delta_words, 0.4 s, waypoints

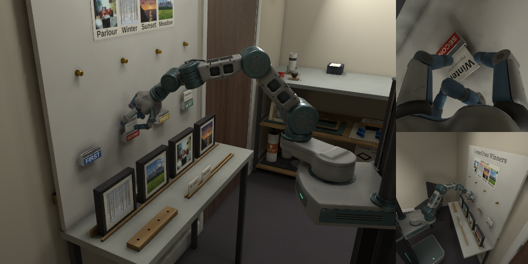R -252 501 1338, -65 68 34, -60 -73 32, 0, tips 0 -37 158, 45 0 159, 0 -24 98, -45 0 159. Camera 809, 0 38 92, 100 -1 0

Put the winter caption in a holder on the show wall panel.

R down 8t500500500i486500497m500500501r514500497
